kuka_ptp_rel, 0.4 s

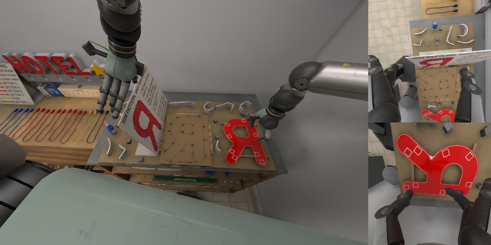R joints 113 43 -122 109 -69 10 134, 505 -251 157, 0 0 -100, 95 33 0, 68, tips 0 -44 145, 23 103 129, 0 41 147, -23 103 129. L joints 159 28 -137 125 -79 42 -21, 404 283 388, -3 34 -94, 100 1 -3, 126, tips 0 76 145, 23 -101 130, 0 -74 147, -23 -103 129. Torso joints 837. Base. Head 13 54. Camera 126 16 673, 57 13 -81, 22 -98 0

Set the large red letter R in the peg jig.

R: PTP_REL {A1 0.03, A2 0.07, A3 0.01, A4 0.10, A5 -0.01, A6 -0.03, A7 0.03}
R: GRIP(68.5)
L: PTP_REL {A1 0.06, A2 0.02, A3 0.05, A4 0.09, A5 -0.01, A6 0.03, A7 0.07}
SET_base({forward 11.1, left 8.0, turn_left -0.59})
